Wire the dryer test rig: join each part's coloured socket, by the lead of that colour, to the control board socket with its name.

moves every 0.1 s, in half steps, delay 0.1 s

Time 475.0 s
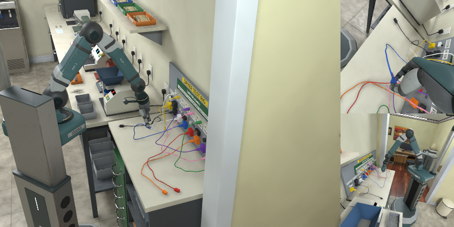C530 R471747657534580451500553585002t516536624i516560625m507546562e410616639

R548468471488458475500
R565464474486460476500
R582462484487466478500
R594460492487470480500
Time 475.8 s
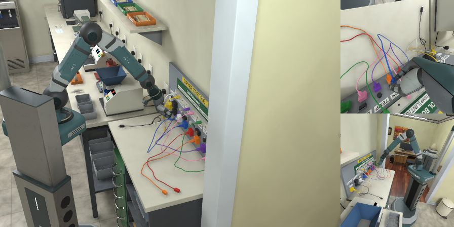C530 R505731652577555467480570569002t516536624i516560625m507546562e415619635

R566514510495490493500t502516495i503483494
R546526511497496496500t502518493i503481492
R530522510t502521492i503479491
R519514507t501514495i502485494
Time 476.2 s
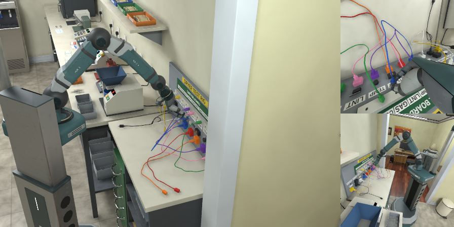C530 R519734654581550470479573564001t516536624i516559625m507546562e422625637

R511506506t501509497i502490497
hold
R500500502
hold
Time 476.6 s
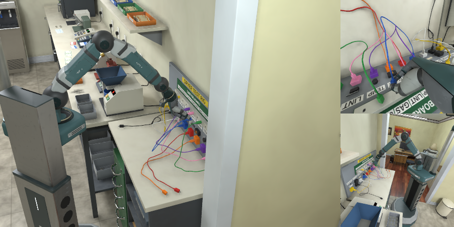C530 R521735655581550470479573564002t516536624i516560625m507546562e424627637

hold
R505500503500500500500
R511500506
R518500509
